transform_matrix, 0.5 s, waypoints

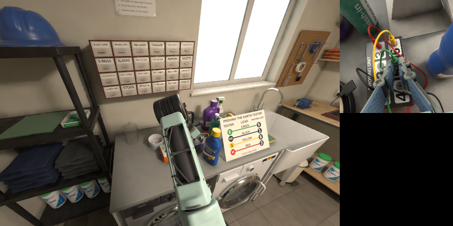R 567 -347 981, 3 -60 -80, -100 -5 0, 11. Base. Camera 6 104 1605, 82 -29 -50, -34 -94 0
matrix: 0.038 -0.999 0.034 0.567 -0.795 -0.051 -0.604 -0.347 0.605 -0.003 -0.796 0.981; gripper: 0.011
base: 0.000 0.000 0.000

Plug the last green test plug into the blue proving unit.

matrix: 0.040 -0.999 0.031 0.567 -0.799 -0.051 -0.599 -0.346 0.600 -0.001 -0.800 0.982; gripper: 0.024
